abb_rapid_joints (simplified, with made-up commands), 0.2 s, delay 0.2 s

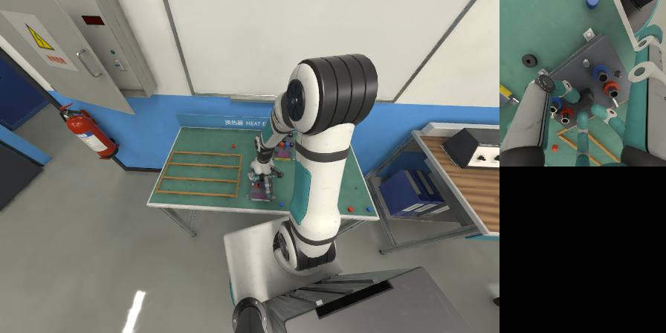R joints 3 17 134 1 28 -74, 431 -15 98, 1 1 -100, 33 94 1, 27, tips 0 -21 133, 109 -35 133, 12 17 133, -12 17 133, -112 -36 130. Torso joints 692. Base. Camera 12 167 828, 56 -16 -82, -27 -96 0
MoveAbsJ [2.6,16.8,134.4,0.8,28.4,-73.8], v10, fine, tool0;
g_MoveTo 26.6;
Set_thumb [0.0,-21.2,132.7];
Set_index [108.9,-35.0,133.0];
Set_middle [12.3,17.4,133.2];
Set_ring [-12.5,17.5,133.0];
Set_little [-111.7,-36.3,130.3];
Set_torso [692.4];
Set_base [0.0,0.0,0.0];

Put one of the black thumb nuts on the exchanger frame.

MoveAbsJ [3.0,13.1,134.3,1.5,32.1,-74.7], v80, fine, tool0;
g_MoveTo 27.1;
Set_thumb [0.0,-21.4,132.9];
Set_index [112.9,-37.0,129.0];
Set_middle [12.6,18.2,133.3];
Set_ring [-12.6,18.3,133.1];
Set_little [-112.8,-36.5,129.0];
